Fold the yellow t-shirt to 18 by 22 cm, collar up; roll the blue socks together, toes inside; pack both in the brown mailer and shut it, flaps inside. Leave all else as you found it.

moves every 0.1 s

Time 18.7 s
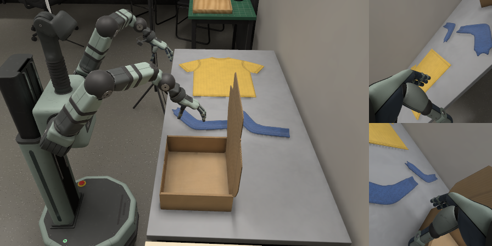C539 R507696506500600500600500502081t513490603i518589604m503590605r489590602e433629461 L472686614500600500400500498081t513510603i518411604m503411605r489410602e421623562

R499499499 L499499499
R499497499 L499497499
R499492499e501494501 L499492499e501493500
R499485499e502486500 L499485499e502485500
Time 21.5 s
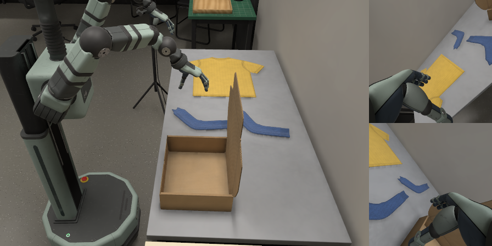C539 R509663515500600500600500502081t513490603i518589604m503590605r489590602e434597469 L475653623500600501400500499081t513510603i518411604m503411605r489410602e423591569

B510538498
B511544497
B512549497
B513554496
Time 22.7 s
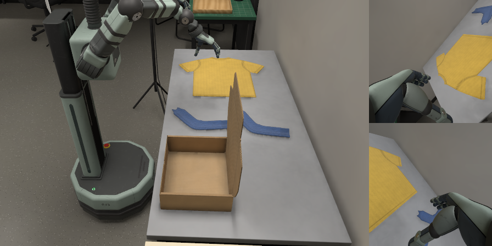C539 R526663583500600500600500498081t513490603i518589604m503590605r489590602e450597541 L495653692500600500400500502081t513510603i518411604m503411605r489410602e442590641

B516561496
B515558497
B513554496
B512549496
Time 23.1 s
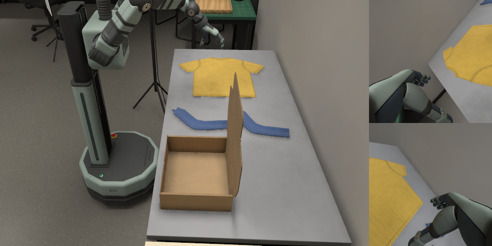C539 R534663610500600499600500497081t513490603i518589604m503590605r489590602e457597565 L504653719500600500400500504081t513510603i518411604m503411605r489410602e450590666

B511545497
B510539498
B508533498
B507527498
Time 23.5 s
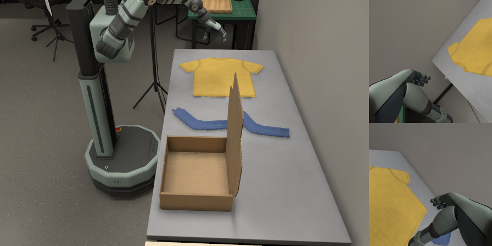C539 R538663623500600499600500496081t513490603i518589604m503590605r489590602e461597582 L509653733500600500400500504081t513510603i518411604m503411605r489410602e455590683

B505520499
B503513499
hold
hold
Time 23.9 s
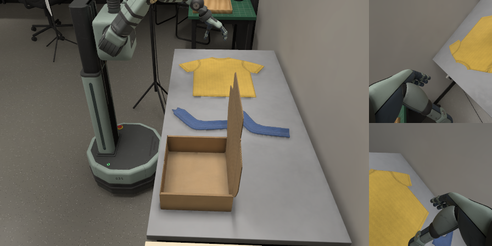C539 R540663629500600499600500496081t513490603i518589604m503590605r489590602e463597588 L511653738500600500400500504081t513510603i518411604m503411605r489410602e457590689

hold
hold
hold
hold
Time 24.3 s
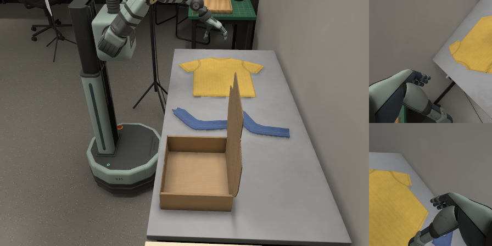C539 R540663629500600500600500496081t513490603i518589604m503590605r489590602e463597588 L511653738500600500400500504081t513510603i518411604m503411605r489410602e457590689

hold
hold
hold
Le498498502
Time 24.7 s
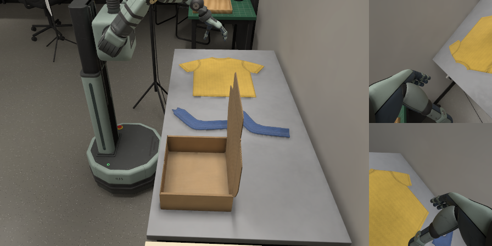C539 R540663629500600500600500496081t513490603i518589604m503590605r489590602e463597588 L511653738500600500400500504081t513510603i518411604m503411605r489410602e457590689

Le488493505
Le480489509
Le477488511
L498500499e478489513
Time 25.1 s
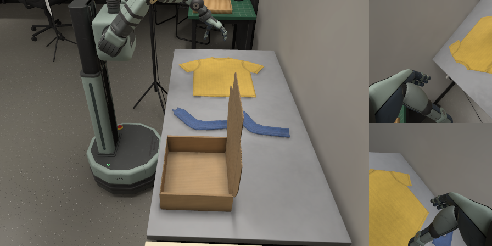C539 R540663629500600500600500496081t513490603i518589604m503590605r489590602e463597588 L511653738500600500400500504081t513510603i518411604m503411605r489410602e449586692

R498501498t500502501i500498501m500498500r500498500 L499501496t500498501i500502501m500502500r500503500e481492510
R495506494t500506501i500494501m500494500r500494500 L498505488t500495501i500506501m500506500r500506500e490497498
R493510490t500509501i500491501m500491500r500491500 L497509480t500491501i500509501m500509500r500509500
R491512487t500510500i500490500m500489500r500490500 L496512475t500490500i500510500m500511500r500510500
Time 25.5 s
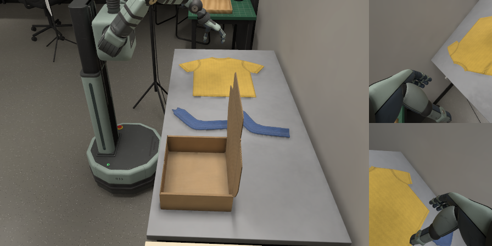C539 R538666627500600499600500496076t513495604i518583606m503584605r490584602e462597586 L510656734501600500400501504076t513505604i518417606m503416605r490416602e444584692

R490514486t500511500i500490500m500489500r500489500 L495515472t500489500i500510500m500511500r500511500
R488517486t500511500i500490500m500489500r500489500 L494518471t500489500i500510500m500511500r500511500
R488519486t500511500i500489500m500489500r500489500 L494519470t500489500i500511500m500511500r500511500
R488520486i500496500m500498500r500494500 L495522468i500504500m500502500r500505500
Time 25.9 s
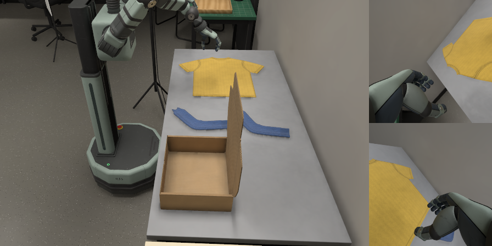C539 R534673621500600500600500496050t513508604i518570605m503571605r490571602e462598579 L508663722500600501400500504050t513492604i518430605m503429605r490429602e444586682

R488521485t500499500m500499500r500499500 L495524467t500501500m500501500e499504482
R488523485t500501500i500499500m500498500r500499500 L495526467t499500500i500501500m500502500r500502500e493500491
R487524486t500505500i500496500m500498500r500498500 L494527468t500498500m500501500e494500494
R488525487501501500500t501523496i500487498m500494499r500497500 L494528469t501480497i500511499m500505499e498501497
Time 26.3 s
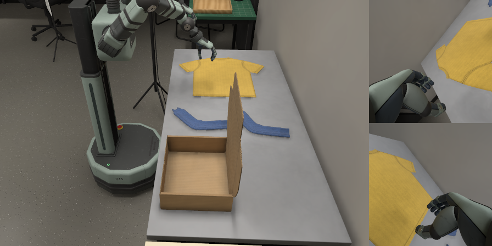C539 R528685614500600500600500496042t513513604i518566605m503568605r490568602e463600574 L506677706500600501400500504044t513489604i518433605m503432605r490433602e442586676

R489526486t500501500i500499500m500498500r500498500 L494530470t500499500i500502500m500502500e501500502
R489526487t500497500i500501500m500498500 L495531471t500502500m500502500e506500507
R489526488t499490501 L495531472t499507501r500501500e511502508
R490526489i500502500 L495531474500500501500t500503500e517505505
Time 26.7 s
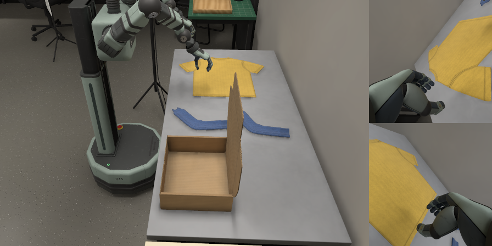C539 R525695609500600500600500495038t513515604i518565605m503566605r490566602e466604569 L505689695501600501400501504039t513486604i518435605m503434605r490433602e443587678

R491526490 L495531476e522508502
R491526491 L495532478e526511500
R492526492 L496532480e528514499
R493524493 L496531482e529517499
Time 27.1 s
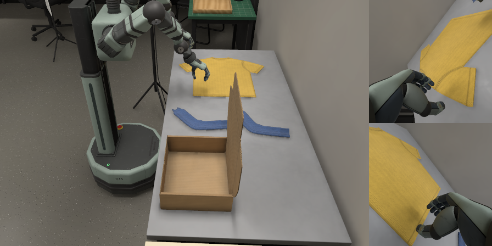C539 R521708604500600500600500495040t512513604i518566605m503566605r490566602e470610566 L503705684500600501400500504040t513487604i518434605m503434605r490434602e454591678

R493523494 L497529484e529518500
R494522495 L497528486e529520501
R495520496 L497526488e528521502
R496517497 L497523490e524520501
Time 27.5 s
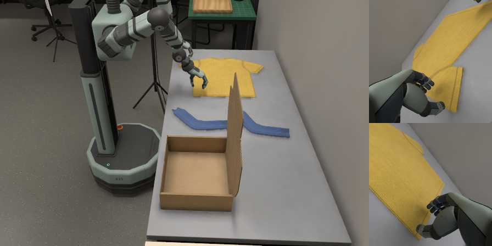C539 R519718602500600500600500495040t512513604i518566605m503566605r490566602e474616565 L502717677500600500400500504040t513487604i518434605m503434605r490434602e466599678

R497513498 L498518493e519517500
R498507499 L498509497e510510500
L498502499
hold
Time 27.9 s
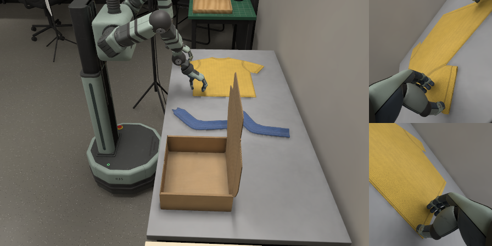C539 R519721601500600500600500496040t512513604i518566605m503566605r490566602e475618565 L502721676500600500400500504040t513487604i518434605m503434605r490434602e471604678

hold
R499499500
hold
L500499501
hold
L499499501
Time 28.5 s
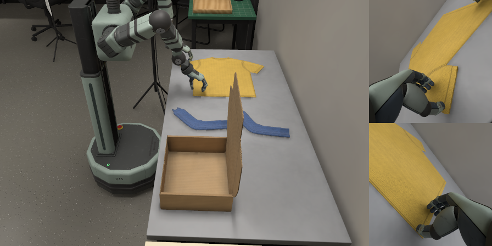C539 R519721601500600500600500496040t512513604i518566605m503566605r490566602e475618565 L502720676500600500400500504040t513487604i518434605m503434605r490434602e471604678

hold
hold
R499500501 L499500501
R499503501 L499503501
R499505501 L499505500
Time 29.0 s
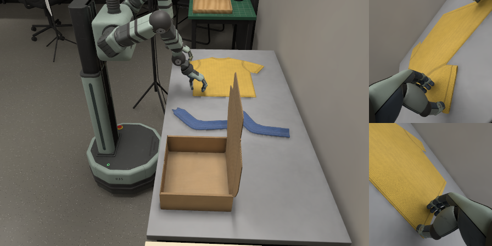C539 R519721601500600500600500496040t512513604i518566605m503566605r490566602e475619565 L502721676500600500400500504040t513487604i518434605m503434605r490434602e471604678

R499506500 L499506500
R499507500 L499507500
R499507500 L499506500
R499505500 L499505501
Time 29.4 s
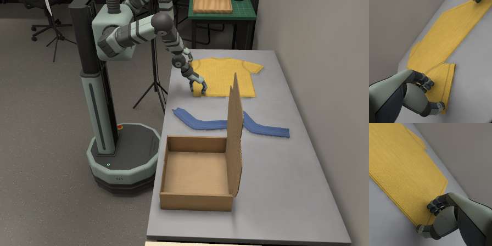C539 R519725601500600500600500495040t512513604i518566605m503566605r490566602e477621565 L502724676500600500400500504040t513487604i518434605m503434605r490434602e473607677

R499504501 L499504501
R499503501 L499503500
R499502501 L499502500
R499503500 L499502500
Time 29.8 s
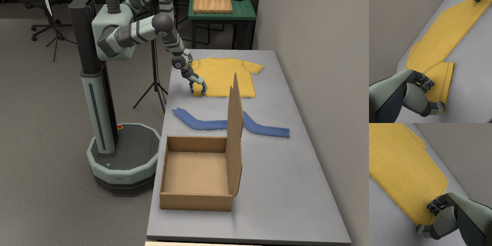C539 R519726601501600500600499495040t512513604i518565605m503565605r490566602e478622566 L502726676500600500400500504040t513487604i518434605m503434605r490434602e474608676

L499502500
R498502500 L499503500
Rm500501501
hold
Rm500501501
Rt500502500i500498500m500499500r500498500 Lt500498500i500502500m500502500r500502500
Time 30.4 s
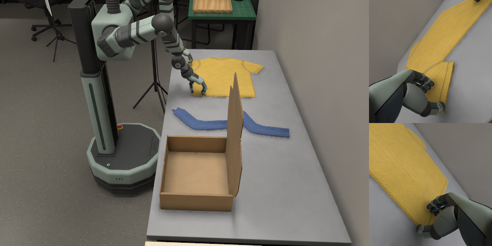C539 R519726601501600500600499496040t512513604i518566605m503565605r490566602e478622566 L502726676501600500400501504040t513487604i517434605m503434605r490434602e475609676

R500503500t501507500i500497500r500495500 L500502500t500493500i500504500m500501500r500505500
R501502500t501518497i500490499m500495499r500494500 L501502500t501482497i500510498m500505499r500505500
R501502500t503530490i500483496m500491498 L501502501t503468490i500518496m500509498r500504500
R501502500t504536484i499477493m500488497r500495500 L501502501t505463483i500523493m500513497r500504500
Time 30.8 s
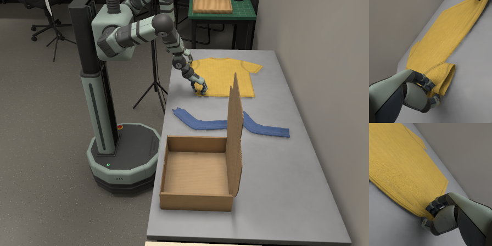C539 R520726601501600500600499496009t514535600i518554603m503558603r490560602e478622566 L503726676500600500400500504009t514465600i518447603m503441603r490439602e475609677

R500502500t503524489i499483495m500489498r500495500 L501501500t503474488m500511498r500505500
R500501500t501508497i500491498m500494500r500494500 L501501500t501490496i499510497r500507500
R500501500t500504500i500492499r500495500 L501501500t500496500i499509498m500503500r500507500
R501502500t500502501i500493499r500495500 L501501500t500500502i499507499m500502501r500506500
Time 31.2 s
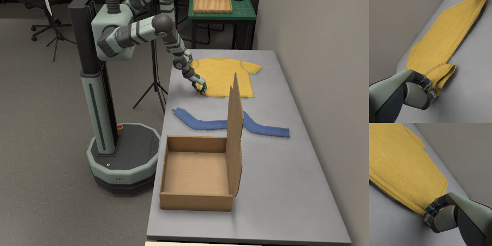C539 R520726601501600500600499496000t515539599i517551604m503553603r490554602e478623566 L504726676500600500400500505000t514459598i518448603m503447603r490446602e475609677

R502503500t499498502i500495500m500498501r500496500 L502502501t499503503i500505500m500501501r500504500
R502503500t499498502i500496500m500498501r500496500 L503503501t499503503m500501501r500503500
R502503500t499497502i500498500r500497500 Lt499503502m500501501r500503500
R502503500t500501500i500497499m500498500r500497500 L502502501t500499500i500504499m500502500r500503500
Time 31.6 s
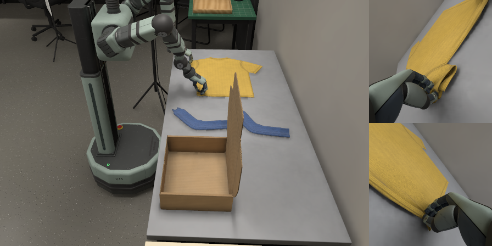C539 R522726601501600500600499495001t514535602i517548604m503550604r490549602e478623566 L505726676500600500400500505001t513465602i518452604m503450604r490451602e476609678

R501503500t500502500 L502502501
R501502500t500506498i500496499m500498500r500498500 L502502500t501493498i499505499m500502500r500502500
R502502500t501514494i500491497m500496499 L502502500t502484493i499509497m500504499
Rt503522488i500486494m501493497 L503502500t503477488i499514494m500506498
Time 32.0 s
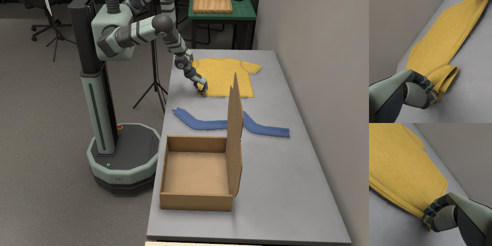C539 R522726601501600500600499496000t514535602i518548604m503549604r490547602e478623566 L506726676500600500400500504000t513464602i517452604m503453603r490453602e476609678

R502503500t504528483i499482491m501491496r500499500 Lt504472484i499518492m501507497r500501500
Rt504530481i498481491m501491496r500499500 L501503501t505470480i499520490m501508496r500502500
R500502500t504531480i497480490m500490496 L501502501t505469480i499521490
Rr500498500 Lt505469479i498522489m500508496r500502500
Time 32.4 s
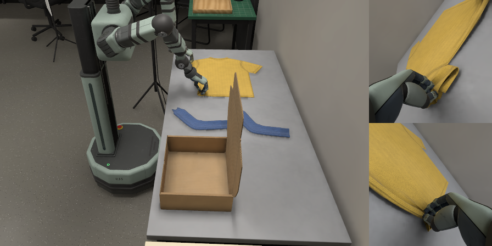C539 R523726601501600500600499496000t515536602i519548604m504548604r490546602e478623566 L506726676500600500400500505000t513463602i517452604m504454603r490455602e476609678

Rt504531479i497478489m500489495 Lr500502500
Rt504532479r500498500 Lt506469479m500508497
hold
Ri498477489 Lt505468479i498523489
Rr500499500 Lm500508496r500501500
Ri498477488m500489495 Lt505468478i498523488
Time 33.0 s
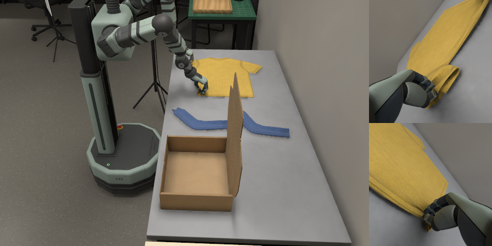C539 R523726601501600500600499496000t514536602i517548605m505547604r490544602e478623566 L506726676500600500400500505000t513463602i518452605m503455603r490457602e476609678

Rt505533478i498476488r500499500 Lt506467478i498524488m501509496r500502500
Rm499489495r500499500
hold
Rt504534477m499489494r500499500 Lm500509495
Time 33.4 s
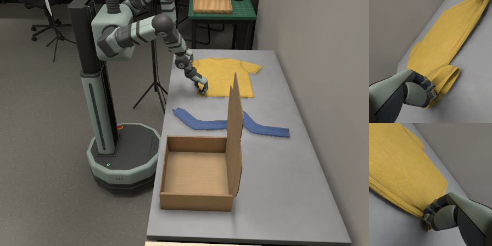C539 R523726601501600500600499496000t514536603i518548605m503546604r490543602e478623566 L506726676500600500400500505000t513463602i518453605m505455604r490458602e476609678

Rm501489494r500499500 Li498524487
Ri498476487
Rr500499500
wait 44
R500500499500500503500 L502498500500500501500
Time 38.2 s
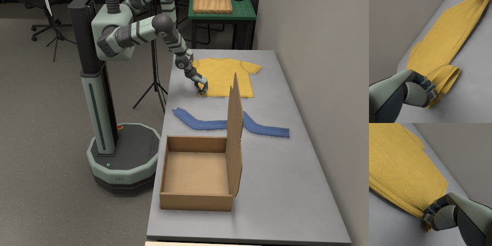C539 R523726601501600500600499496000t514536603i517548605m503546604r490541602e478623566 L506726676500600500400500505000t513463602i518453605m505455604r490458602e476609678

R501498499500500504500 L506492500500500502500
R503496499500500505500 L509489500500500502500
R503495500500500505500 L508487500500500503500
R503494500500500506500t505535477 L509486500500500503500
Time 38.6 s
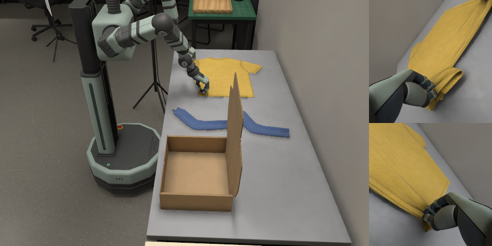C539 R524725601494600501600506496000t514536603i517548605m503545604r490541602e477621566 L509723676497600500400497505000t513463602i518453605m505455604r490458602e473605682

R504494500500500506500 L511486500500500503500
R505494500500500507500 L513486500500500504500
R506493500500500507500i499475487m501489495 L514485500500500505500
R506493500500500507500t505535476 L515485499500500505500
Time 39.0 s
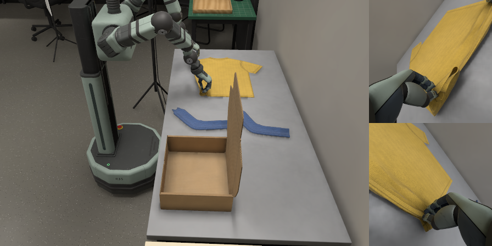C539 R526722601483599501598517496000t514536603i517548606m504546604r490541602e477620567 L515716676490600500401490504000t513463602i518453605m505455604r490458602e470601685

R506493500500500508500r500499500 L516485499500500505500
R507494500500500509500 L517487500501500506500
R508494500500500509500i498474487m499490495 L519489500501500507500
R509495500500500509500 L521491500500500507500
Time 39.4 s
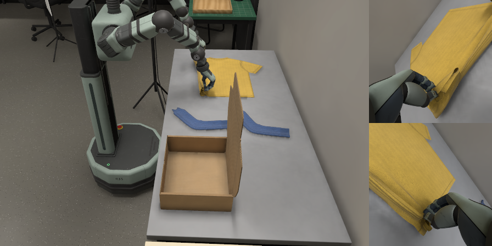C539 R529719601470596501595530496000t515544600i518545605m506544605r490541602e478620569 L523710675481598501402481504000t513463602i518453605m505455604r490458602e469600687

R509496500500500509500t503527480i498477487m498489494 L522492500500500508500
R509497500500500509500r500499500 L522494500500500508500
R509497499500500510500 L523495499500500508500
R506498500500500508500 L518498500500500506500
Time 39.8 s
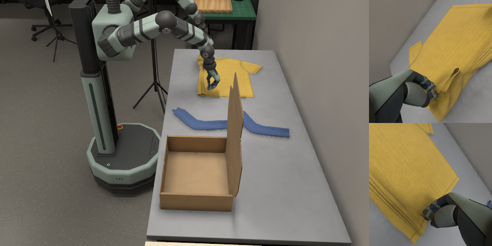C539 R533717601457590502590543496000t515545600i518547606m506541603r490540602e481622574 L533707675469595501405469504000t513463602i518452605m505455604r490458602e473604689

Rr500502500 L508499500
hold
hold
Rt503522485i498479489m498494497
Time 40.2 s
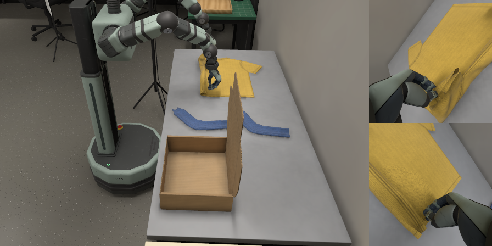C539 R534717601454589502589546496000t515545600i518547606m506541603r490541602e481623576 L535707675467594501406467504000t513463602i518452605m505455604r490458602e475605689

Rt501515490i498483492m497497498
Rt500507495i499488496m498499500
Rt500499499i500493499m499502501
Rt499491502i500498501m500504502
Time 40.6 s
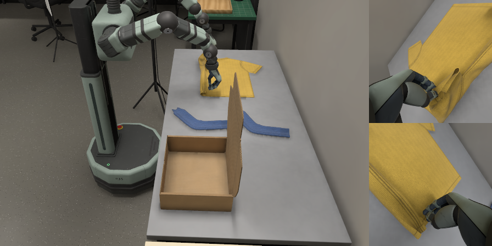C539 R534718601454589502589546496000t513543600i519546606m503541604r490542602e481623576 L535707675467594501406467504000t513463602i518452605m505455604r490458602e475605689

R498499501t499490502i500501501m499505502r500502500
R497497502500500497500t498482503i501511502m499514503r500509501
R496496502500500495500t499473502i502522502m499521502r499524501
R495496503500500495500t500472501i500524500m501522500r500526500
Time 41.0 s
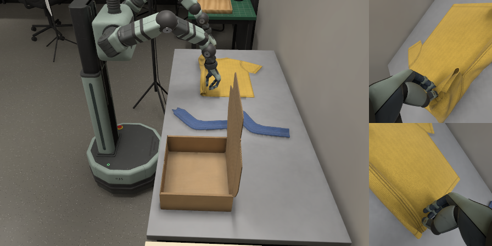C539 R533717601457590501590543496016t511526603i520555608m502553606r489551603e480622575 L535707675467595501406467504000t513463602i518452605m505455604r490458602e475605689

R495497503500500495500t501480500i499518499
R495498503500500495500t501490500i498512498m501510499r500510498
R495498503500500494500t500497501i499508498r500504499
R494498503500500494500t500500501i500506498
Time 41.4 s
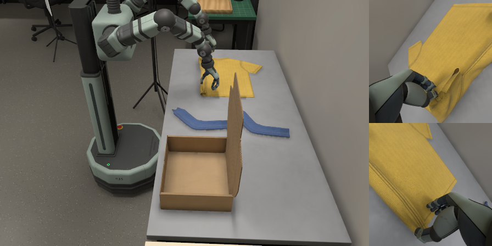C539 R532716602464593501593536496050t512507603i518569609m503569606r489570602e479620573 L535707675467595501406467504000t513463602i518452605m505455604r490458602e475605689

R494498502500500494500i500504498
R494498502500500494500
R494498503500500493500
R494499504500500493500i500498498
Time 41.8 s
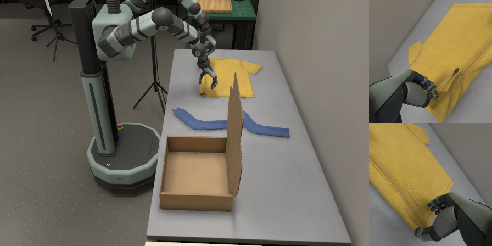C539 R530716603474597501596526496052t512507604i518573607m503571606r489571602e477617570 L535707675467595501406467504000t513463602i518452605m505455604r490458602e475605689

R494499503500500493500
R494499503500500494500
R493499503499500494500
R493499503499500493500
